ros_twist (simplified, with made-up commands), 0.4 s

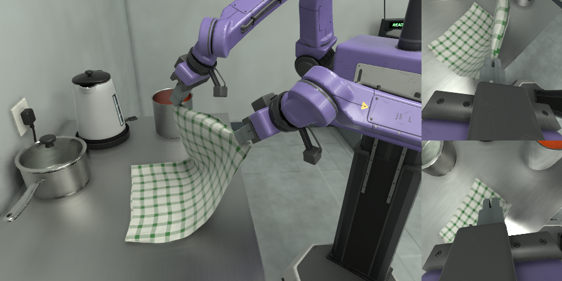R 517 -401 1139, 9 -58 -81, -99 -12 -3, 2. L 558 -156 1138, -11 -76 -65, -99 15 -1, 3. Camera 1044 199 1478, -63 -58 -51, -67 74 -2

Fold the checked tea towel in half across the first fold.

right_twist: {linear: {x: 0.195, y: -0.032, z: 0.125}, angular: {x: -0.15, y: -0.07, z: 0.30}}
right_gripper: {position: 0.005}
left_twist: {linear: {x: 0.022, y: -0.037, z: 0.125}, angular: {x: -0.11, y: -0.01, z: 0.26}}
left_gripper: {position: 0.000}
